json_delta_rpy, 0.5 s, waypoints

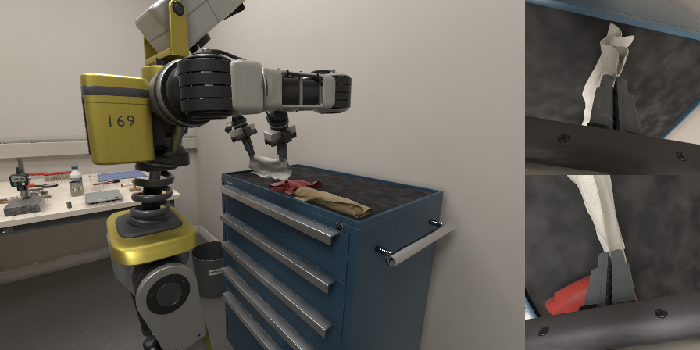R 470 102 489, 31 19 -93, 95 -4 30, 2. L 462 316 488, 32 -18 -93, 95 8 31, 3. Base. Camera -117 -626 614, 55 81 -20, 83 -56 0

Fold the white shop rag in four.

{"right": {"position": {"x": -31.9, "y": -2.5, "z": -30.0}, "rotation": {"roll": 0.2, "pitch": -5.1, "yaw": -0.7}, "grip": 0.03}, "left": {"position": {"x": -31.9, "y": -2.5, "z": -30.0}, "rotation": {"roll": 0.1, "pitch": -5.2, "yaw": 1.1}, "grip": 0.05}, "base": {"forward": 0.0, "left": 0.1, "turn_left": 0.0}}
